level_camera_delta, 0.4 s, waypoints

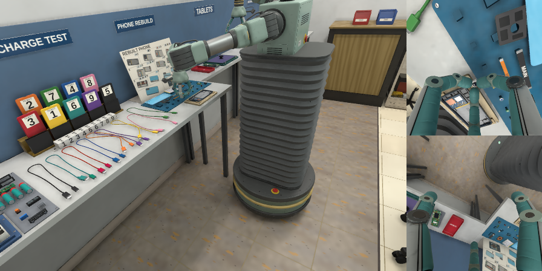R 215 229 1582, 0 100 0, -54 0 -84, 142, tips 0 -82 147, 71 41 147, -71 41 147. L -154 477 1164, 0 100 0, -85 0 52, 10, tips 0 13 132, 11 -6 133, -12 -6 132. Base. Camera 1310, -4 54 84, 100 8 0

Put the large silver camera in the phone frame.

R500500500500500500500 L545505495500503500490t500499499i496502497m504502497 B500500500
